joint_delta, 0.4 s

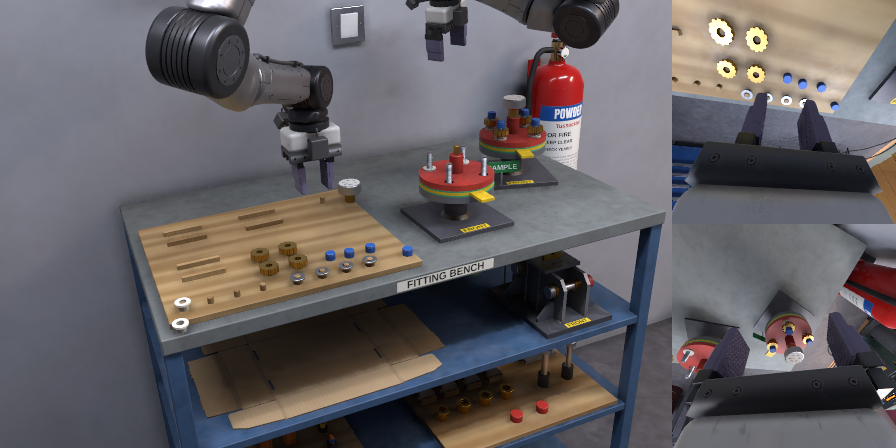R joints 8 22 -22 112 15 -108 0, 417 -243 292, 10 -13 -99, 43 -89 16, 94. L joints -28 41 -37 121 11 -74 45, 127 238 159, 0 0 -100, -7 -100 0, 39. Torso joints 715. Base. Camera -942 685 609, 83 -37 -42, -44 -90 -6

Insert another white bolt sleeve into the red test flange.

L438605553433568661479500 B500500500
